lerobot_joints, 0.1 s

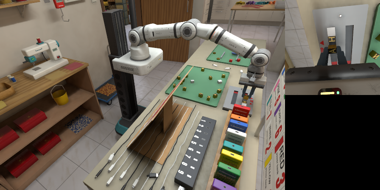R joints 6 73 38 0 69 83, 810 -77 63, 1 0 -100, -100 -1 -1, 21. Torso joints 573. Base. Camera 737 -964 642, -47 65 -59, 84 53 -9
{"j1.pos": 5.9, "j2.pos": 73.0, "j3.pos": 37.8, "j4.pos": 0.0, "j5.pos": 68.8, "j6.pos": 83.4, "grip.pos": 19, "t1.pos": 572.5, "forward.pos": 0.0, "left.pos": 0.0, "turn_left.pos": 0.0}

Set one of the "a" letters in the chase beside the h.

{"j1.pos": 6.0, "j2.pos": 73.6, "j3.pos": 37.4, "j4.pos": 0.0, "j5.pos": 68.6, "j6.pos": 83.2, "grip.pos": 14, "t1.pos": 572.5, "forward.pos": 0.2, "left.pos": 0.0, "turn_left.pos": 0.0}
